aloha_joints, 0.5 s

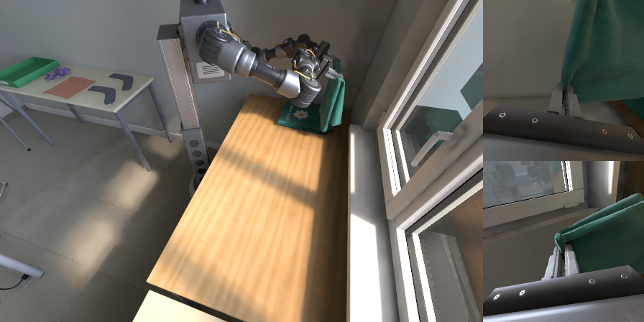R joints 65 25 -83 104 -4 -99 6, 670 -169 408, 86 -35 -38, -35 14 -93, 8. L joints 39 0 -31 86 -7 -53 -66, 739 1 407, 86 -35 -38, -35 15 -92, 7. Torso joints 915. Base. Camera 36 -1121 963, 9 66 -75, 99 -17 -3
[0.683, -0.008, -0.549, 1.504, -0.117, -0.930, -1.153, 0.06, 1.137, 0.437, -1.445, 1.810, -0.067, -1.724, 0.103, 0.07, 0.915, 0.000, 0.000, 0.000]

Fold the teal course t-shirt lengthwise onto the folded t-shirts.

[0.811, -0.013, -0.432, 1.210, -0.318, -0.695, -1.131, 0.05, 1.177, 0.303, -1.454, 1.551, -0.065, -1.678, 0.125, 0.07, 0.915, 0.000, 0.000, 0.000]
